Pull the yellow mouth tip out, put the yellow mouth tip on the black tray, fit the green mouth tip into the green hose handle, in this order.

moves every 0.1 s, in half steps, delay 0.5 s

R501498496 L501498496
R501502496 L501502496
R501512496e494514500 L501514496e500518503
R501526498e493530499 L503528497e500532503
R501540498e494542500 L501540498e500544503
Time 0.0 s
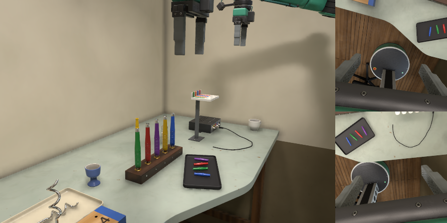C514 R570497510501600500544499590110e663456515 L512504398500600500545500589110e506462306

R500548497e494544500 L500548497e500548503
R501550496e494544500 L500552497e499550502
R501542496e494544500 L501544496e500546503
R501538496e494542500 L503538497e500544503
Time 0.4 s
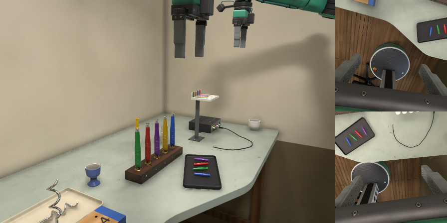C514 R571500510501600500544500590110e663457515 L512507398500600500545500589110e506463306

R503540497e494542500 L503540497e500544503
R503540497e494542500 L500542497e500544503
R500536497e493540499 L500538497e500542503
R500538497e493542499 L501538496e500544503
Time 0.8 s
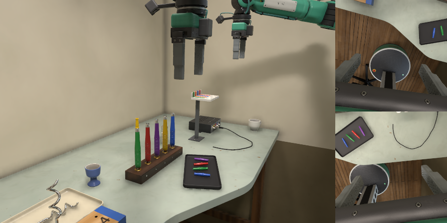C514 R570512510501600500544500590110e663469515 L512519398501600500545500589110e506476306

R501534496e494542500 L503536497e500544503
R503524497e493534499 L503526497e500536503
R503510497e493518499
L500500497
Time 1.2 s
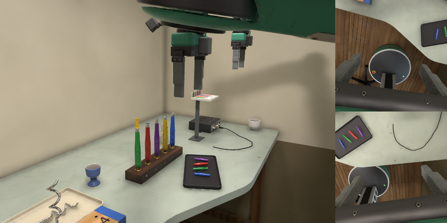C514 R570520510501600500544500590110e663476515 L512527398500600500545500589110e506483306

hold
hold
hold
L499504504505500507497
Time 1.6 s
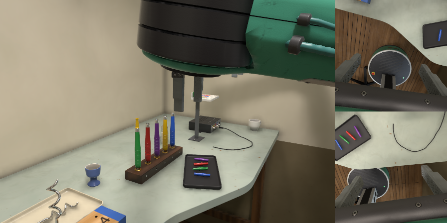C514 R570527510501600500544500590110e663486515 L512534398500600500545500589110e506492306

L496510515507498516487
L488520529512498529500
L484528547518496544486
L478534563526496559500
L473538575531496571485
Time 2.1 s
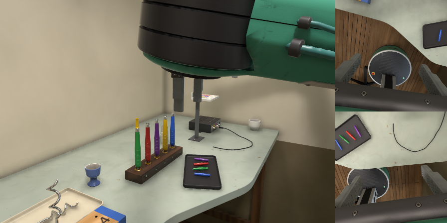C514 R570527510501600500544500590110e663486515 L512534398500600500545500589109e506492306

L472538579533494575500e505512565
L473536582535496577485e509522579
L475534581535496579500e515540594
L478534578536496578487e523552603
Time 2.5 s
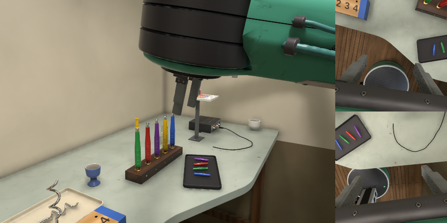C514 R571527510501600500544500590110e663486515 L508540407473596510542502591083e506493311

L474532577534496574500e530560604
Re493496499 L466534571530496567496e536566599
L456532557522498548500e533558573
L447528541512500526500e522544542
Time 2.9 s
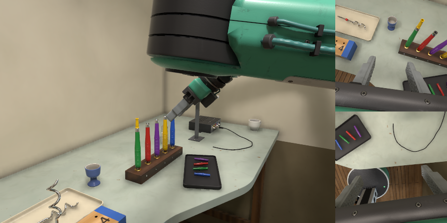C514 R571527510501600500544500590110e663486515 L502548425426561528538503593053e508498328

R500496494 L445520524505500512500e513528524
L451516514e507522511
L467510508e505512507
L482506503
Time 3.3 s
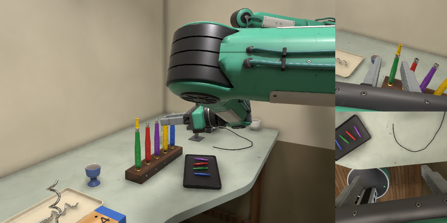C514 R571528510501600500544500590110e663485515 L495557442406509533533501594036e515510348

L493502499
hold
L500498497
hold
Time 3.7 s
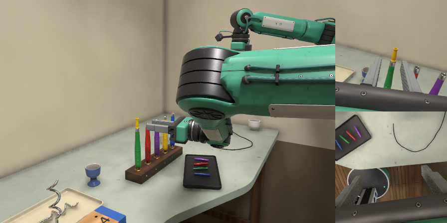C514 R570527510501600500544500590110e663485515 L483561448406500533533500594036e517514351

hold
hold
L501496496
L502496494
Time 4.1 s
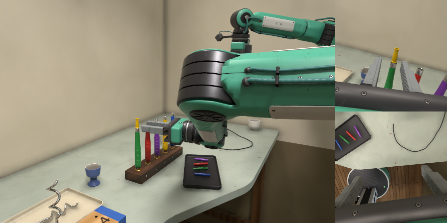C514 R570527510501600500544500590110e663485515 L482562448406500533533500594036e517515351

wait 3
L496496502
L491496508500500500495
L483496514
L477498517500500500496
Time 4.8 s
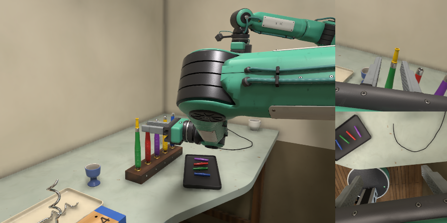C514 R570527510501600500544500590110e663485515 L482562448406500533533500594036e517514350

L474498515
L477496512e508500515
L482496506
L492496501
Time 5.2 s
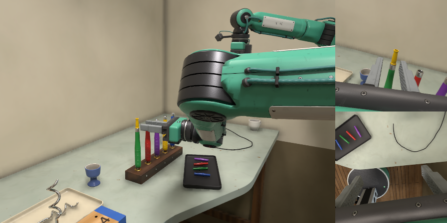C514 R570527510501600500544500590110e663485515 L479561450406500533533500594031e517515352

R503498497 L497498497
L500498497502500501497
L500498497502500501497
L500498497500500500495
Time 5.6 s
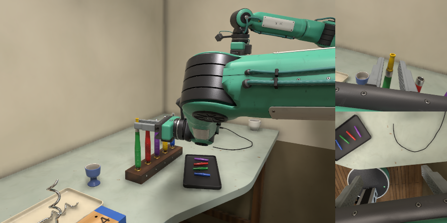C514 R570527510501600500544500590110e663485515 L474561454406500533533500594027e519515354

hold
hold
L503498497500500500480
hold
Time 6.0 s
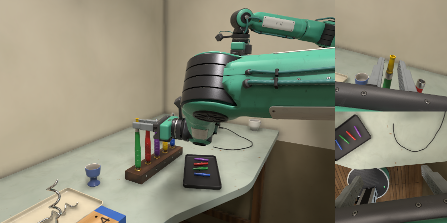C514 R570527510501600500544500590110e663485515 L474561454406499533533500594024e519516354

hold
hold
L503496497
L503492497
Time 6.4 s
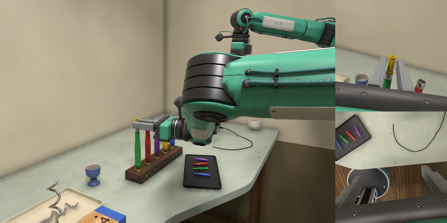C514 R570527510501600500544500590110e663485515 L473561454406500533533500594010e519516354

L503486497
L503472497
L503460497
L503458497
L503466497e498480499
L500474497e500482503
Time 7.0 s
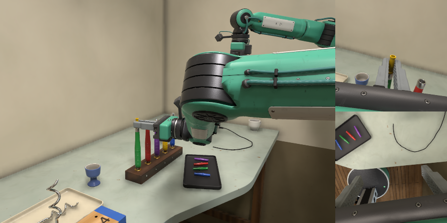C514 R570528510501600500544500590110e663485515 L473561454406500533533500594010e518515353

L500484497
hold
L501496496
hold
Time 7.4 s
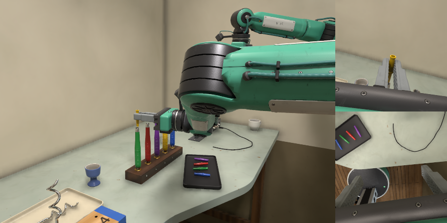C514 R571527510500600500544500590110e663485515 L474554454406500533533500594010e517512352

hold
hold
Le496536489
Le492574472
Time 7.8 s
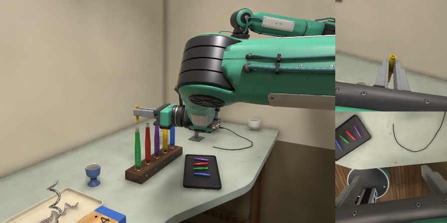C514 R570527510501600500544500590110e663485515 L474551454406500533533500594010e517509352

Le496588471
Le504588477
Le511588481
Le517588483
Le525588489
Le532588493
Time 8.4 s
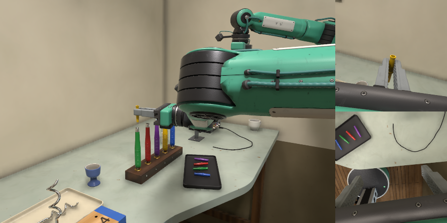C514 R571527510501600500544500590110e663485515 L474551454406500533533500594010e516521347

Le537584497
L503500497e543580502
Le550578506
Le556574511
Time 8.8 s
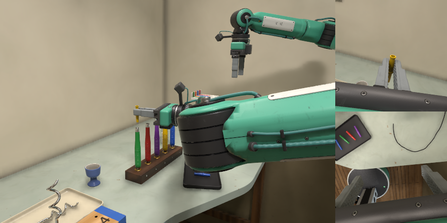C514 R571527510501600500544500590110e663485515 L474551454406500533533500594010e519540343

Le561568518
Le566564522
Le570558525
Le576552531
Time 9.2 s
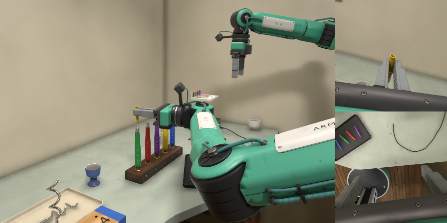C514 R570527510501600500544500590110e663485515 L473551454406500533533500594010e528557342

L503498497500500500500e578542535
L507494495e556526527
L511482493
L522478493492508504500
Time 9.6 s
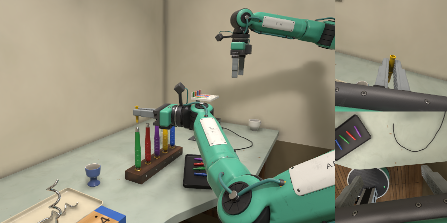C514 R570527510501600500544500590110e663485515 L473551454406500533533500594010e538569345

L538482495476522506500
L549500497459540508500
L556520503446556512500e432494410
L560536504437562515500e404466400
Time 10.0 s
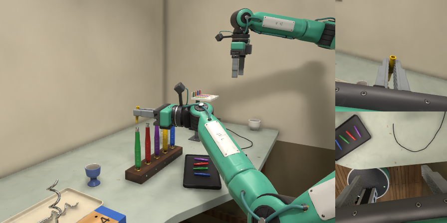C514 R571527510501600500544500590110e663485515 L474550453406500533533500594010e554578351

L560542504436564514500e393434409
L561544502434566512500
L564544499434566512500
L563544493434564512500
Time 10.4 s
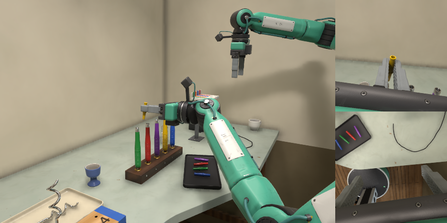C514 R571527510501600500544500590110e663485515 L483549453415506553552523582010e546580337

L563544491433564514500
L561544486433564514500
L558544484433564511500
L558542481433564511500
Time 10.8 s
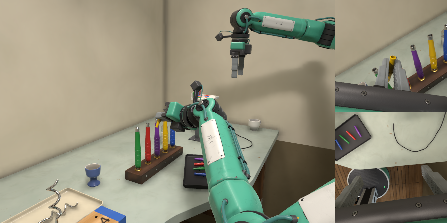C514 R570527510501600500544500590110e663485515 L497558455446531578575559529010e524563320

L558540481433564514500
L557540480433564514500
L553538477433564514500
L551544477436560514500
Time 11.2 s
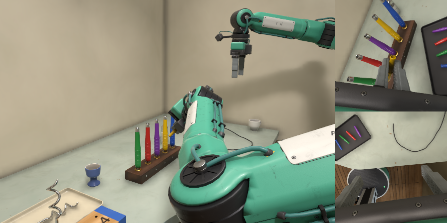C514 R570527510501600500544500590110e663485515 L509567453475561575569566470010e514543320

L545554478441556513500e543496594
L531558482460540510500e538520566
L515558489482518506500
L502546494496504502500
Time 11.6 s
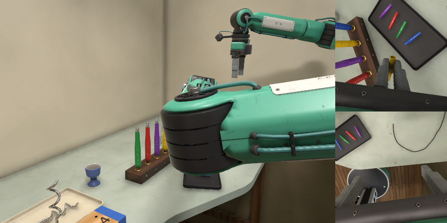C514 R570527510501600500544500590110e663485515 L523579449498593536528536411010e513523339

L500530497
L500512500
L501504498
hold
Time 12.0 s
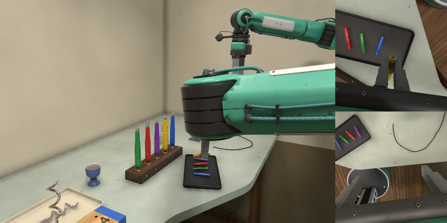C514 R571528510501600500544500590110e663485515 L531591446497600501492501400010e520525353

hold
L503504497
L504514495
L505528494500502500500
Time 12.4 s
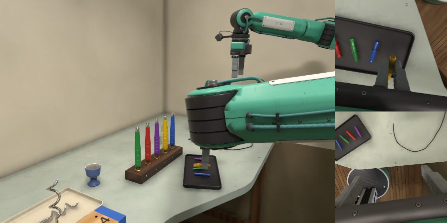C514 R570527510501600500544500590110e663485515 L531597446497600500491500400010e521527354

L504536493
L502536494
L503532497
L503522497
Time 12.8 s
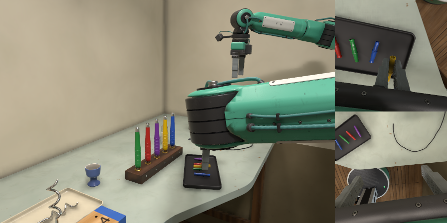C514 R570527510501600500544500590110e663485515 L531598446497600500491500400010e521529354

L500510497
L500504497
L503500497502500501512
hold
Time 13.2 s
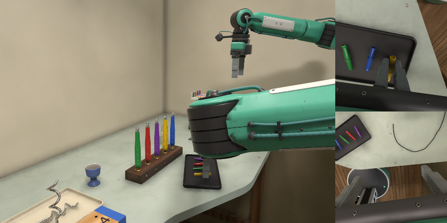C514 R570527510501600500544500590110e663485515 L532606445497600500490500400010e522533354

L501496498500500500500
hold
L500498497
hold
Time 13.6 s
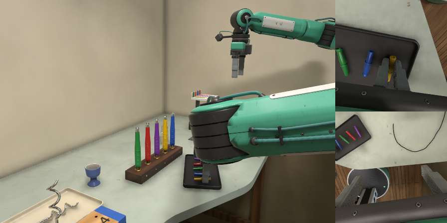C514 R570527510501600500544500590110e663485515 L532609445497600500490500400010e523534353

hold
hold
L501490498
L501480498
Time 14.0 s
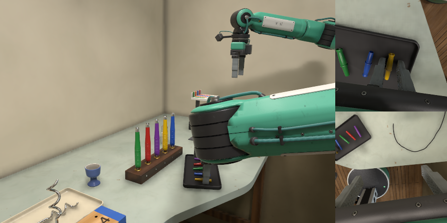C514 R570527510501600500544500590110e663485515 L532609445496600500490500400022e523534354

L501462498e495476503
L500450503500498500503
L503450534500488500500
L508462565500478500500
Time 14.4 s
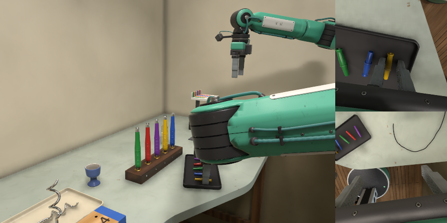C514 R570527510501600500544500590110e663485515 L532609445497600500490500400022e523534354

L508482577500474500500
L506502573500476500500
L504508554500482500500
L503502531502488501500
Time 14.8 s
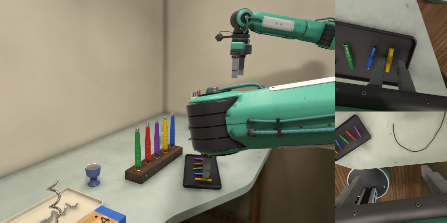C514 R570527510501600500544500590110e663485515 L532600446497600500492500400025e523529356

L501500511
hold
hold
L501498498500500500500
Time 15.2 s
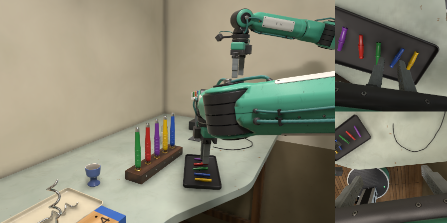C514 R571528510501600500544500590110e663485515 L533598461497600499508499400025e532528369

hold
hold
L500504497
L500514497
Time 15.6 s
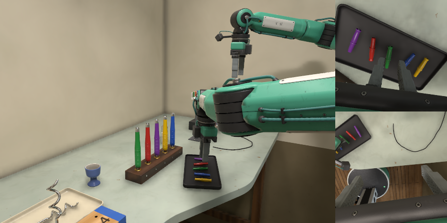C514 R570527510501600500544500590110e663485515 L533598466497600499514500401025e536529373

L500526500
L502534501502502501500
L500534500
L501528498
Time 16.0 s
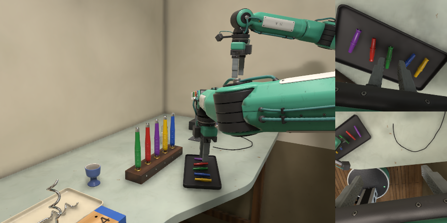C514 R571527510501600500544500590110e663485515 L533598466497600499514500401025e536529374

L503520497e512506508
L500510497
L500502497
hold
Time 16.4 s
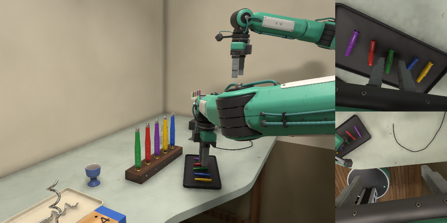C514 R570527510501600500544500590110e663485515 L533604467497600499513500401025e538532375

L500496497500500500497
L500496497
hold
L501498496500500500478
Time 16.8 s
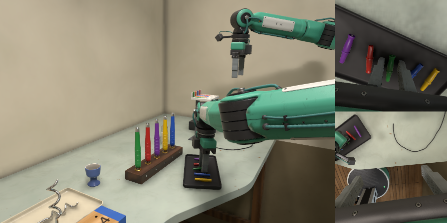C514 R570527510501600500544500590110e663485515 L533609467496600500513500401025e540534375

hold
hold
hold
L501496498
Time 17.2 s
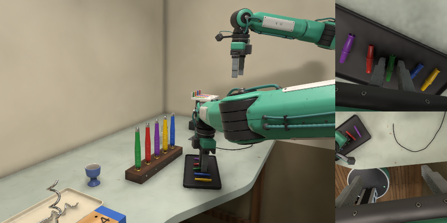C514 R570527510501600500544500590110e663485515 L533609467496600500513500401022e540534376

L501482498
L503468497
L501464496
L501468496
L503478497
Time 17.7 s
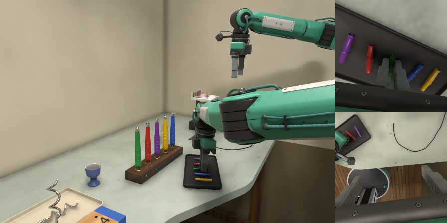C514 R570527510501600500544500590110e663485515 L533609467497600500513500401010e540534376

hold
L501498498
hold
L501496496
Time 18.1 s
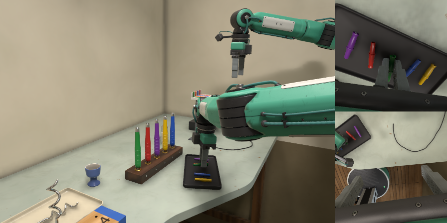C514 R570527510501600500544500590110e663485515 L533603467496600500513500401010e538531375

L501486496
L500472497
L501450498503498500500
L498432496506494500500
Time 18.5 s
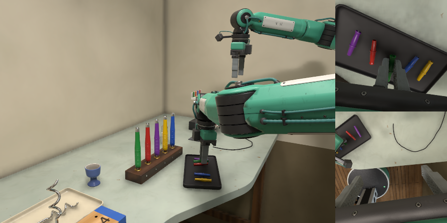C514 R570527510501600500544500590110e663485515 L533602467497600499513500401010e538530375

L484420494523478498500e453468457
L470418493544460495500e427476419
L455430491557448491500e425504397
L451446490563442491500e437526392
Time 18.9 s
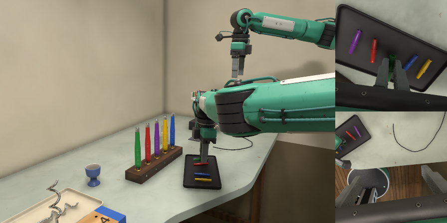C514 R570527510501600500544500590110e663485515 L533598467496600500513500401010e536527374

L450454491565440492500
L448456490566438493500
L447454489567438492500
L445452485567440492500
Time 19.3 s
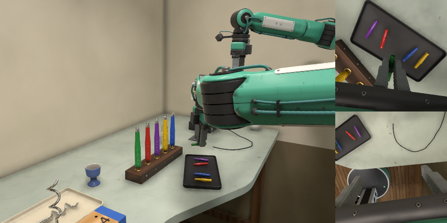C514 R571527510500600500544500590110e663485515 L529583467496598517530517406010e526522363

L443452483566440493500
L443452481565438495500
L441452476568436494500
L441452474568436494500
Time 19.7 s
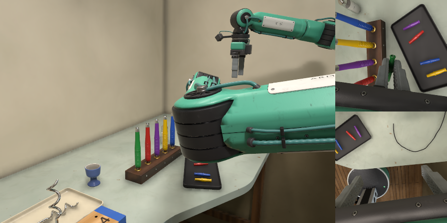C514 R570527510501600500544500590110e663485515 L518572465483580557567552447010e515529340

L442452472565436495500
L443454468565436495500
L442460466566436496500
L441468468562440495500e563538564
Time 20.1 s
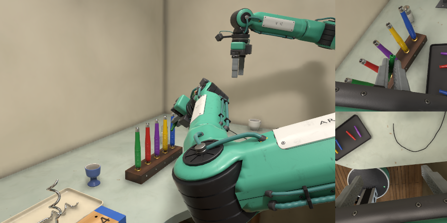C514 R570527510501600500544500590110e663485515 L504560461451543576580557519010e520554327

L443492481546456495500e540510555
L446516493528472498500e523498541
L456526502513486500500e509494526
L469524505
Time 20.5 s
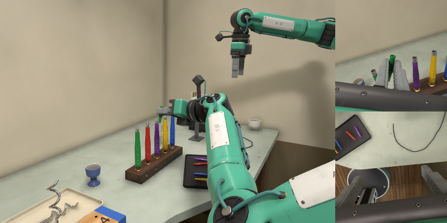C514 R570527510501600500544500590110e663485515 L491549455419512558559528576010e536572335

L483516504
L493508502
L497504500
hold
